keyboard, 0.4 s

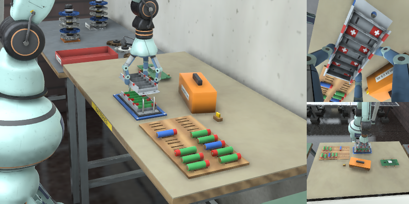R -22 529 1454, 0 100 0, 91 0 41, 86, tips 0 -60 146, 40 23 146, -39 24 146. Base. Camera 629, 1 39 92, 100 -2 0

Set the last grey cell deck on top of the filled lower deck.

> d1 f10 i1 e1 x15
